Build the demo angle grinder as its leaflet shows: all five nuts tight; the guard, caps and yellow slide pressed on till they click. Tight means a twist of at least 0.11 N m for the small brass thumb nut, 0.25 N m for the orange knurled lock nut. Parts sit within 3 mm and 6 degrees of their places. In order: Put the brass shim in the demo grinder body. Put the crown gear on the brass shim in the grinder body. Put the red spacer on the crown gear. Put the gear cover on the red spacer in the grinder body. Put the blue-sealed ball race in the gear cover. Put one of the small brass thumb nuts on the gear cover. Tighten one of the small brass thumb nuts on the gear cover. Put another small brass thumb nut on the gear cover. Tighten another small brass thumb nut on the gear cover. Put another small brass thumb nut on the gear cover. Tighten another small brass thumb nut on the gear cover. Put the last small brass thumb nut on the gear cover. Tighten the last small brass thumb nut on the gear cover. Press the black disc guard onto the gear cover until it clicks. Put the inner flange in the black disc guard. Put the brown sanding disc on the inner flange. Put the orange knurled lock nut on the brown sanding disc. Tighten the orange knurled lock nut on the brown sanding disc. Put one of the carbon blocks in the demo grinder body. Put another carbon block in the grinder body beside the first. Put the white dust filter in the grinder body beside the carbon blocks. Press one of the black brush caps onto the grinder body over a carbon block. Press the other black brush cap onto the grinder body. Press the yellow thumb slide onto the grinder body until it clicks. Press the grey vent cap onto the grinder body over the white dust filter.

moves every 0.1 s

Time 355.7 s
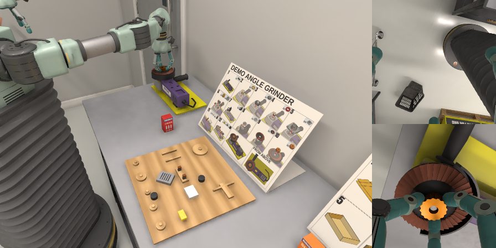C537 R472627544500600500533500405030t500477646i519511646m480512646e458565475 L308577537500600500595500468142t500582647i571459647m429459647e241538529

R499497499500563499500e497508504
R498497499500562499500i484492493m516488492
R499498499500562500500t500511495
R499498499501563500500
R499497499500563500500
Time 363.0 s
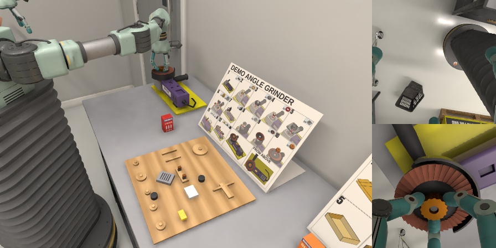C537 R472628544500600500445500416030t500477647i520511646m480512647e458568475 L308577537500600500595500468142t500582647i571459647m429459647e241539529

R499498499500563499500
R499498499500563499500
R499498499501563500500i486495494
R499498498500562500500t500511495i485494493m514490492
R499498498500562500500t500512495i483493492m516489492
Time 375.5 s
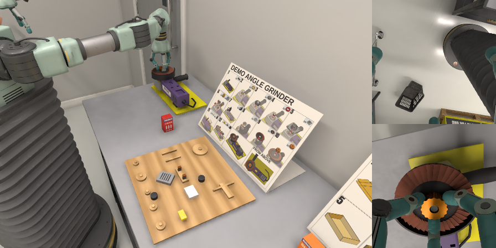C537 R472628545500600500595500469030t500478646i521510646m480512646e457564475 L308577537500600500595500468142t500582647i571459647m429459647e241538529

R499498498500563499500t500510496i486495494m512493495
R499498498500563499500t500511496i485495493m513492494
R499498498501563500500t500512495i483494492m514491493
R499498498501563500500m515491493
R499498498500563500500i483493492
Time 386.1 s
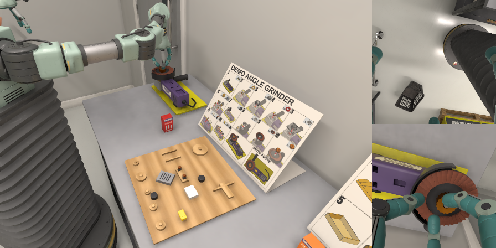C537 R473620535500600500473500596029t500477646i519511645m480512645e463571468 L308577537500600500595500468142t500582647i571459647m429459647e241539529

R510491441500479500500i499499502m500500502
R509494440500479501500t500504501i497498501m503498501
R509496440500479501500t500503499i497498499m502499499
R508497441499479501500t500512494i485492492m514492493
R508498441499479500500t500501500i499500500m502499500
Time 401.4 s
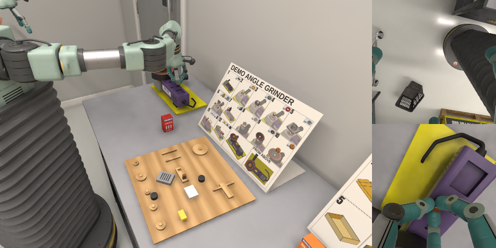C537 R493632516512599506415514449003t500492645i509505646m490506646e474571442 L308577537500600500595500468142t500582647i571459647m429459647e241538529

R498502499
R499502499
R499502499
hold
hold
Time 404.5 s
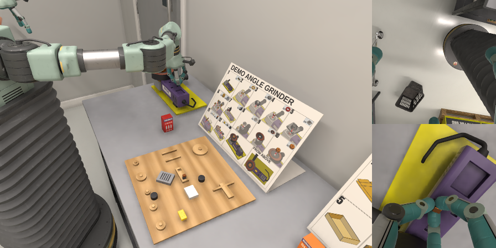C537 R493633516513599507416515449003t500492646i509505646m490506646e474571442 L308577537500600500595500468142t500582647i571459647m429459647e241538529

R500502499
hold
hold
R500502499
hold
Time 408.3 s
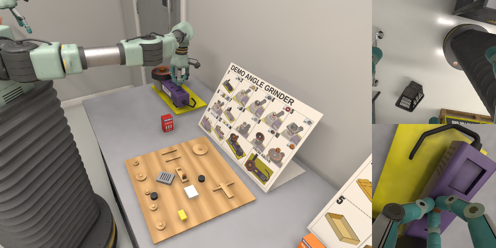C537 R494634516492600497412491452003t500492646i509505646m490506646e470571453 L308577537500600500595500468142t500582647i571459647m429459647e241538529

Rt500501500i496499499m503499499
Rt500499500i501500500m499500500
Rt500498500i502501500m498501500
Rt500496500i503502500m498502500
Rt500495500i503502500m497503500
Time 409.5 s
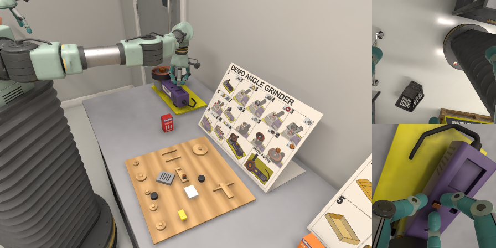C537 R494634516492600497412491452021t500481647i516509647m484509646e470571453 L308577537500600500595500468142t500582647i571459647m429459647e241538529

R500482484
R501481467
R502488451500501499500
R502494439500501499500
R502497437501501499500
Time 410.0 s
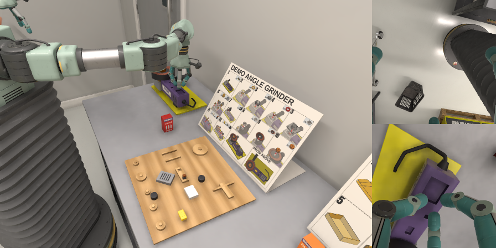C537 R495629500493600497412492453021t500481647i516509647m484509646e476568434 L308577537500600500595500468142t500582647i571459647m429459647e241538529

R502499437
R502500438500501499500
R502501438
R501501438500501499500
R501502437
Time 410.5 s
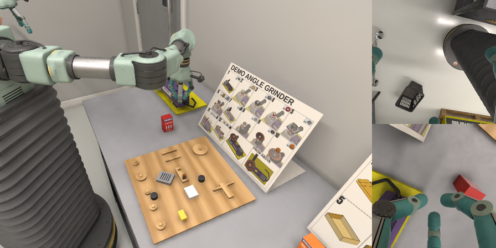C537 R496630471495600498411494454021t500481647i516509647m484509646e476567405 L308577537500600500595500468142t500582647i571459647m429459647e241538529

R502503437500501499500
R502503437
R502504438500500499500
R502504438501500499500e480496452
R502505438501501499500e478498454
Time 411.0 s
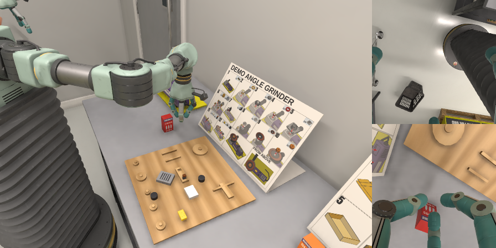C537 R498632441496600499411496455021t500481647i516509647m484509646e468565379 L308577537500600500595500468142t500582647i571459647m429459647e241538529

R502506438
R502507439500501499500
R502508439
R502509439500501498500e473500465
R502511439
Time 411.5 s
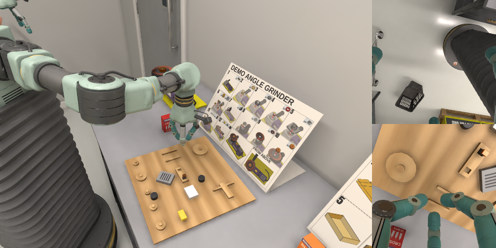C537 R500636413498600499410498456021t500481647i516509647m484509646e456563360 L308577537500600500595500468142t500582647i571459647m429459647e242538529

R501513441
R501514448500500499500
R501514457
R501515471500501499500e490509490
R500514482500501499500e494510494
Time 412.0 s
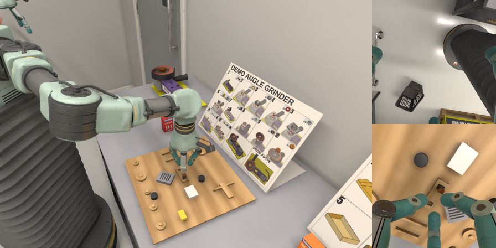C537 R501644390499600500410499457021t500481647i516509647m484509646e447564350 L308577537500600500595500468142t500582647i571459647m429459647e242538530

R499509491
hold
hold
R499498500
hold
R499499500
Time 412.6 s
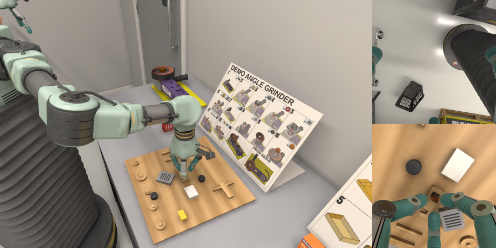C537 R501646388500600500410500457021t500481647i516509647m484509646e446566350 L308577537500600500595500468142t500582647i571459647m429459647e242538530

R499504500500501500500
R499509500500502500500
R499511500
R499509499
R499506499
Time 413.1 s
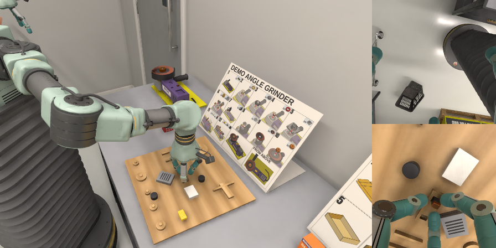C537 R501651388500600500409500459021t500481647i516509647m484509646e447568350 L308577537500600500595500468142t500582647i571459647m429459647e242538530

R499504499
R499502500
hold
hold
Rt500505500i496498500m503498500
Rt500506500m504498500
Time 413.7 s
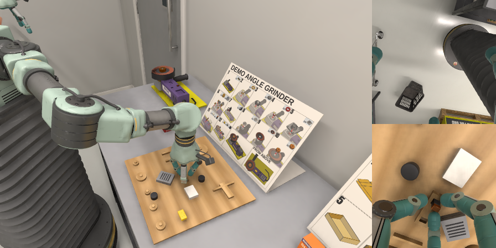C537 R501652388500600500409500459020t500482647i516509647m484509646e447568350 L308577537500600500595500468142t500582647i571459647m429459647e242538530

Rt500506500i495498500m504498500
Rt500506500i495497500m504498500
Rt500506500i495497500m504497500
Rt500506500i495497500m504497500
Rt500502499i498499499m501499499
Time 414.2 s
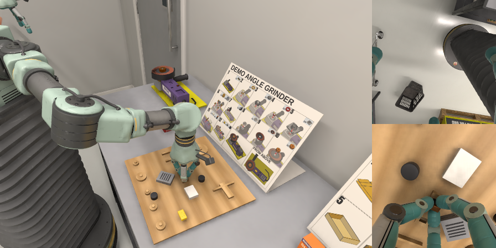C537 R501652388500600500409500459007t500491647i511506647m489506647e447568350 L308577537500600500595500468142t500582647i571459647m429459647e242538530

Rt500504497i494497496m506497496
Rt500506496i490494493m510495494
Rt500508495i488493492m512494493
Rt500507496i488494493
R499495499i488497494m511496494
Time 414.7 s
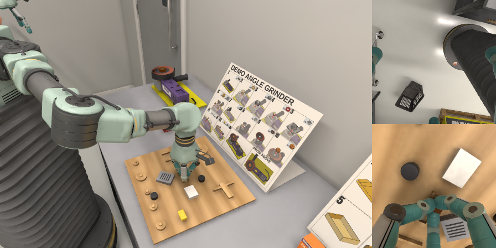C537 R501652388500600500409500459001t500494645i509503646m490505646e447568350 L308577537500600500595500468142t500582647i571459647m429459647e242538530

R499492499
R499489500m512496494
R499487500t500504498
R498485500i488497494
R498484499
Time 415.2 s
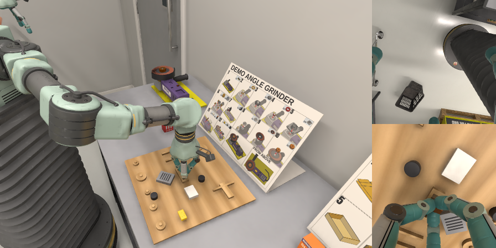C537 R501648388500600500409500459001t500494645i509504646m490505646e447566350 L308577537500600500595500468142t500582647i571459647m429459647e242538530

R499488499i488498494m512497494
hold
Ri487498494
Ri488498494
hold
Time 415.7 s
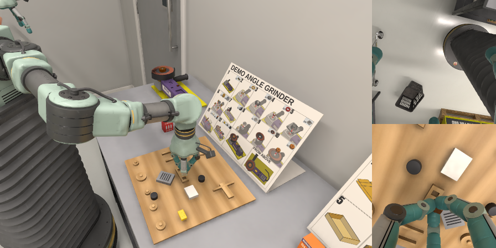C537 R501645388500600500409500459001t500495645i509504646m490505646e446564350 L308577537500600500595500468142t500582647i571459647m429459647e242538530

R498497501
R498490508t500503498
R497482517i487498494e504496504
R495479532t500503499e512497511
R494479545500499501500e517499516
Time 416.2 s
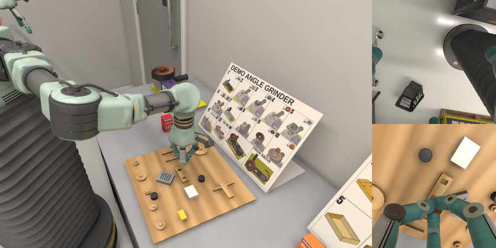C537 R500639396500600500409500459002t500494645i509504646m490505646e448563351 L308577537500600500595500468142t500582647i571459647m429459647e242539529

R493481554
R493484557
R492487558500500501500m513497494
R492488558501499501500t500502499i487498494
R492489558501499501500e526505536
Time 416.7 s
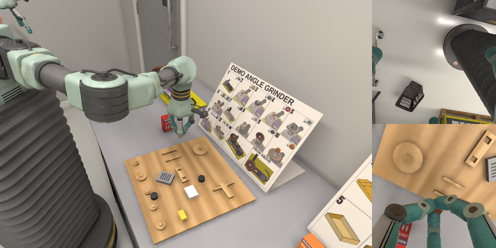C537 R497633423498600500409498458002t500495645i509504646m490506646e459562364 L308577537500600500595500468142t500582647i571459647m429459647e241538530

R492490558m513497493e526506540
R493491558500499501500i486498493e526508543
R493492558i486499493
R493492559500499501500
R492493559
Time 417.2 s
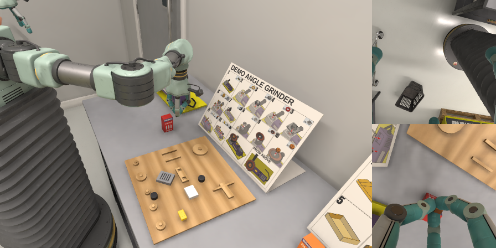C537 R494630451497600499410497456002t500495645i509505646m490506646e470565383 L308577537500600500595500468142t500582647i571459647m429459647e242538529

R492493558
R492494558501499501500t500501499
R492495558
R492495559m514497493
R493496559
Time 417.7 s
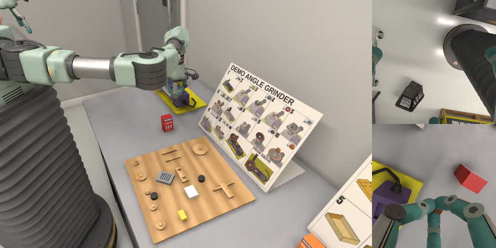C537 R491628479495600500411496456002t500494645i509505646m490506646e477568408 L308577537500600500595500468142t500582647i571459647m429459647e241538529

R493497559500499500500
R492498557500499501500e499500560
R492499555
R493500549
R494502542t500501500
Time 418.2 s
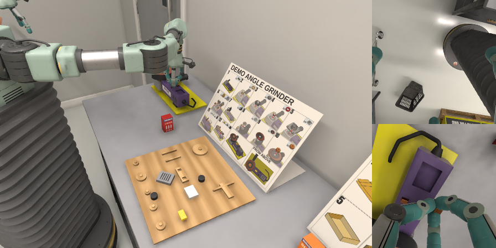C537 R488628505494600499411494455002t500494645i509505646m490506646e476569434 L308577537500600500595500468142t500582647i571459647m429459647e241538529

R496505529501499500500
R497507518
R498505508
hold
R499499499
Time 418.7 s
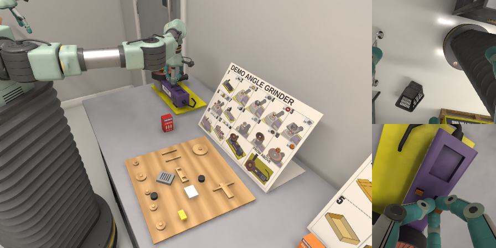C537 R487631512493600500411494454002t500494646i509505646m490506646e474570443 L308577537500600500595500468142t500582647i571459647m429459647e241538529

hold
hold
R499501499497499501500
R498503500494498501500
R498503500
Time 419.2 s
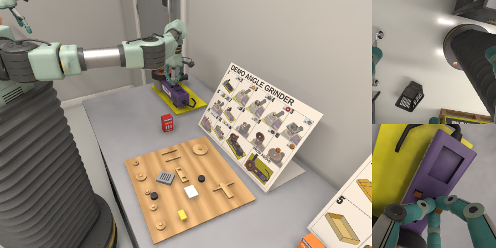C537 R487632512493600495412491453002t500494646i509505646m490506646e473570446 L308577537500600500595500468142t500582647i571459647m429459647e241538529

R498502500
R499501499
R498501498
R499502498
R499502499
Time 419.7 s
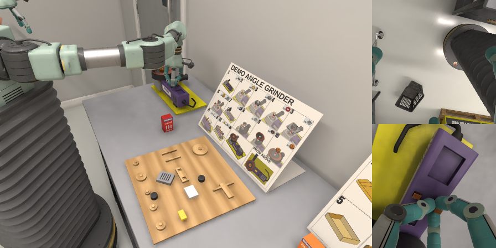C537 R487633512493600495412491453002t500494646i509505646m490506646e473570447 L308577537500600500595500468142t500582647i571459647m429459647e241538529

R499502500
R499503499i487498494
hold
hold
hold
